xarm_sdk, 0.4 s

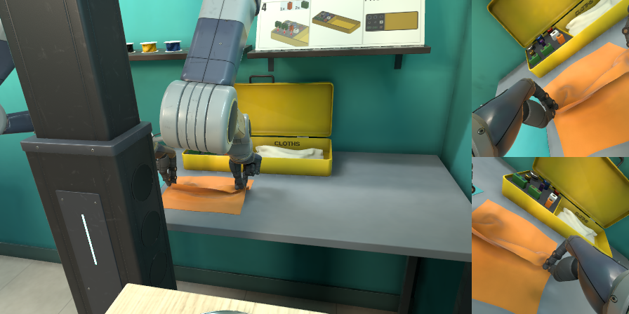R 256 -131 34, 1 6 -100, 100 2 1, 0, tips 11 49 121, 21 42 123, 6 62 124, -10 43 56, -22 41 51. L 252 75 34, 1 -6 -100, -100 -2 -1, 0, tips 12 -41 122, 23 -48 125, 6 -51 121, -10 -43 56, -22 -42 51. Base. Camera -551 -370 480, 88 27 -39, 26 -96 -6
right.set_servo_cartesian([256.5, -131.1, 34.2, 179.4, -3.6, 91.1])
right.set_gripper_position(0)
right.move_thumb(11.2, 48.9, 120.6)
right.move_index(21.0, 42.1, 122.7)
right.move_middle(6.1, 61.6, 123.9)
right.move_ring(-9.9, 42.9, 56.0)
right.move_little(-21.5, 41.5, 51.3)
left.set_servo_cartesian([251.8, 75.5, 34.4, -179.6, -3.6, -88.8])
left.set_gripper_position(0)
left.move_thumb(12.2, -40.8, 121.9)
left.move_index(23.3, -48.0, 124.9)
left.move_middle(5.7, -51.3, 121.5)
left.move_ring(-10.0, -42.8, 55.8)
left.move_little(-21.7, -41.7, 51.0)
base.move(0.0, 0.0, 0.0)

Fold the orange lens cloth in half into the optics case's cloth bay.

right.set_servo_cartesian([256.5, -130.3, 38.5, 179.3, -4.1, 91.1])
right.move_thumb(16.5, 55.7, 118.1)
right.move_index(21.0, 38.1, 120.7)
right.move_middle(6.2, 57.2, 122.1)
right.move_ring(-10.0, 43.2, 55.8)
right.move_little(-20.9, 40.6, 52.0)
left.set_servo_cartesian([251.6, 75.5, 38.6, -179.6, -3.6, -88.8])
left.move_thumb(16.3, -51.0, 118.9)
left.move_index(20.1, -38.1, 121.0)
left.move_middle(5.7, -51.5, 121.7)
left.move_ring(-10.2, -43.1, 55.6)
left.move_little(-21.4, -41.7, 51.0)
base.move(0.0, 0.1, 0.0)
